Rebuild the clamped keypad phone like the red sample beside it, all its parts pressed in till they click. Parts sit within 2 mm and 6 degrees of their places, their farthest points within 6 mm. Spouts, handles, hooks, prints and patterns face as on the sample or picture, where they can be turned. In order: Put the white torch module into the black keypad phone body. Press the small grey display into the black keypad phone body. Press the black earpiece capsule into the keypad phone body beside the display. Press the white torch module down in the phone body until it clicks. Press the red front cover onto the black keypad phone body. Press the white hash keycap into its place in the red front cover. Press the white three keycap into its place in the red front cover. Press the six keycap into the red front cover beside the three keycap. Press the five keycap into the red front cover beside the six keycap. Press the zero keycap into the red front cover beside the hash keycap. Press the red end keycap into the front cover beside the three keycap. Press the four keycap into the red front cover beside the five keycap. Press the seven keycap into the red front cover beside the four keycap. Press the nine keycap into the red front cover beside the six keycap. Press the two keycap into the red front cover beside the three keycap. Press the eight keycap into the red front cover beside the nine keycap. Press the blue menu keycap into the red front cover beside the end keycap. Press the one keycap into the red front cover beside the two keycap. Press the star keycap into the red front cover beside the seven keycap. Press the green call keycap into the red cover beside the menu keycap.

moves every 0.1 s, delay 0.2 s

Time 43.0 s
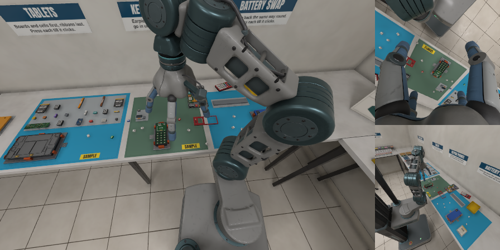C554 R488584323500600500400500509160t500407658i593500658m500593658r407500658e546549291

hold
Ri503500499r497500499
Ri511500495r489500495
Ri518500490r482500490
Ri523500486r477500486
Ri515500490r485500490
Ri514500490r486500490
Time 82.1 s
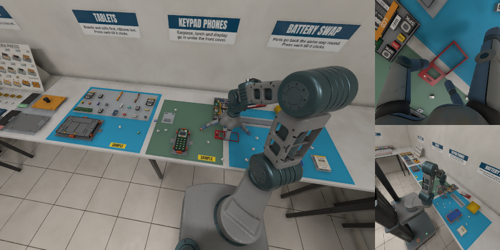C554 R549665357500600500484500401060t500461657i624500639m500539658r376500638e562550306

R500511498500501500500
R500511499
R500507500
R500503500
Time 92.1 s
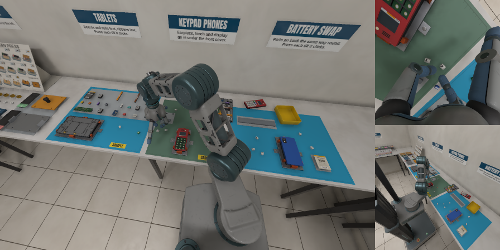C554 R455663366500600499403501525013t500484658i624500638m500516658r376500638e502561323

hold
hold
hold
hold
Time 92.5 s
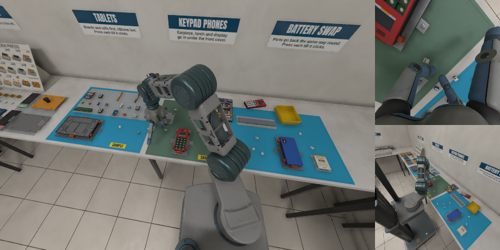C554 R455664366500600500403500525013t500484658i624500638m500516658r376500638e501562324

R479500503500502500500
R461500507500503500500
R462501506500502500500
R477500504
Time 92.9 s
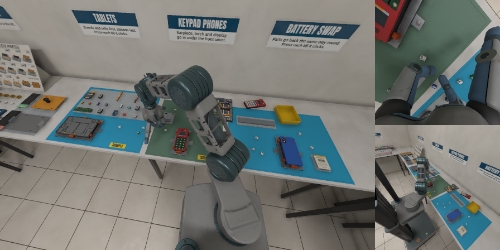C554 R448664367500600500404500527013t500484658i624500638m500516658r376500638e498564325

R491499502501501500500
hold
hold
hold
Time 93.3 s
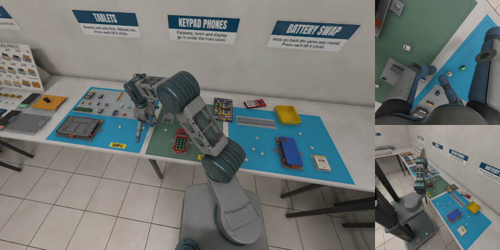C554 R440664368501600500404501529013t500484658i624500638m500516658r376500638e490569326

hold
hold
R485500503500505500500
R472500506500509500500
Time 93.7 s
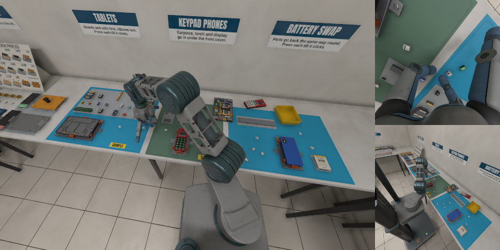C554 R440664369500600500404500529013t500484658i624500638m500516658r376500638e490569326

R477501504500506500500
R493500502
hold
hold
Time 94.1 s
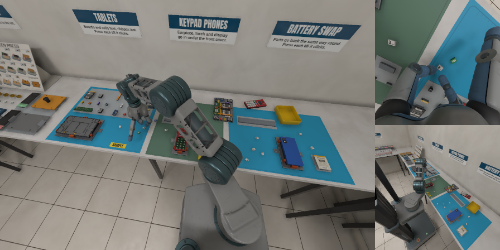C554 R432664370501600500407501536013t500484658i624500638m500516658r376500638e485573327

R497507496
R495511493500501500500
R496511494
R499507498
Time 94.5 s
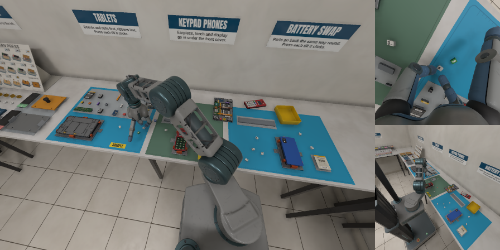C554 R432666369500600500407500537013t500484658i624500638m500516658r376500638e484573327

hold
hold
R500500500
Rt500505500m500495500
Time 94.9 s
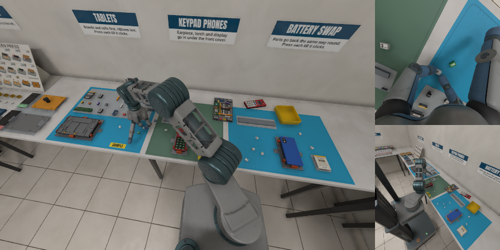C554 R431669368500600500407500537013t500484658i624500638m500516658r376500638e483574327

R500500500
Rt500505500m500495500
Rt500506500m500495500
Rt500505500m500495500
Rt500502499m500498499
